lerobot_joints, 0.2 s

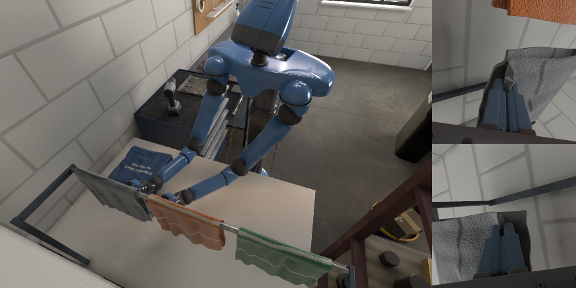R joints -1 34 63 22 24 -103, 827 -236 1083, 86 -13 49, 50 13 -85, 4. L joints -27 39 49 26 42 -131, 776 -58 1075, 81 -7 58, -58 -9 81, 5. Torso joints 586. Base. Camera 918 400 1902, -54 -41 -74, -58 81 -2
{"right_j1.pos": -1.0, "right_j2.pos": 34.3, "right_j3.pos": 62.9, "right_j4.pos": 21.6, "right_j5.pos": 23.8, "right_j6.pos": -102.6, "right_grip.pos": 4, "left_j1.pos": -26.6, "left_j2.pos": 39.4, "left_j3.pos": 48.8, "left_j4.pos": 26.4, "left_j5.pos": 42.0, "left_j6.pos": -131.0, "left_grip.pos": 5, "t1.pos": 586.4, "forward.pos": 0.0, "left.pos": 0.0, "turn_left.pos": 0.0}

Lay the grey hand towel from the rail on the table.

{"right_j1.pos": 0.5, "right_j2.pos": 30.5, "right_j3.pos": 71.4, "right_j4.pos": 17.5, "right_j5.pos": 16.8, "right_j6.pos": -99.8, "right_grip.pos": 0, "left_j1.pos": -25.7, "left_j2.pos": 33.6, "left_j3.pos": 61.4, "left_j4.pos": 22.9, "left_j5.pos": 31.2, "left_j6.pos": -125.5, "left_grip.pos": 5, "t1.pos": 586.5, "forward.pos": 0.0, "left.pos": 0.0, "turn_left.pos": 0.0}
